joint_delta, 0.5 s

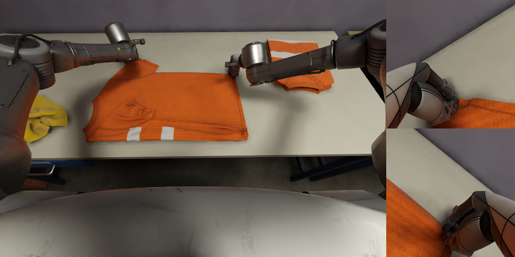R joints 76 49 -109 93 31 -41 99, 734 -198 837, 2 0 -100, 100 3 2, 0, tips 19 49 131, 27 63 135, 7 63 135, -11 57 132. L joints 70 41 -94 61 50 -40 77, 850 304 838, 2 0 -100, -97 -24 -2, 0, tips 20 -55 130, 25 -62 136, 6 -52 132, -11 -55 132. Torso joints 750. Base. Head 0 62. Camera 120 0 1429, 46 0 -89, 0 -100 0

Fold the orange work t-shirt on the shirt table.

R508509502517505492497500t502524487i496481492m499489495r500500500 L508526507548490476513500t501481490i497520491m500502499r500500500 B500500500
